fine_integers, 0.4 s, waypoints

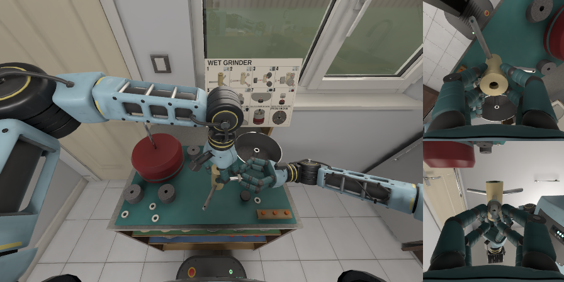R 363 -107 1036, -6 100 5, -100 -6 0, 22, tips 19 -17 131, 19 21 131, -19 14 130, -19 -14 130. L 355 -26 1070, 0 1 -100, 75 66 1, 18, tips 19 18 130, 19 -17 130, -19 -16 130, -19 16 130. Base. Camera 133 -3 1443, 68 -1 -73, -1 -100 0
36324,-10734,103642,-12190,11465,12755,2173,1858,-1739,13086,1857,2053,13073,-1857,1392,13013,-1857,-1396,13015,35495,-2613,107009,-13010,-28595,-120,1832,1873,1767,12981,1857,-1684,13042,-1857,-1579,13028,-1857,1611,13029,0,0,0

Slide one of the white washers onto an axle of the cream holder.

36034,-8134,103685,-12185,11492,12723,683,1858,-1550,13034,1857,1659,12971,-1857,1449,13011,-1857,-1449,13011,35502,-2612,107097,-13008,-28596,-114,305,1670,-650,11860,2257,2204,10445,-1457,2122,10529,-1457,-2193,10527,3,-11,-2
